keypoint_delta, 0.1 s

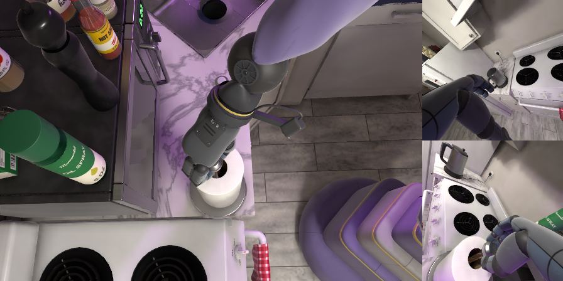R -24 509 126, 1 100 2, -75 1 -66, 24, tips 17 20 105, 26 60 107, 7 61 107. L 304 289 -260, 0 100 0, 69 0 72, 83, tips 17 11 104, 26 -92 107, 7 -92 107. Camera 800, -5 95 30, 100 5 0

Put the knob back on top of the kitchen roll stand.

R500501499489501491511500511t501515496i500490497m500494499 L500500500500500500500500500
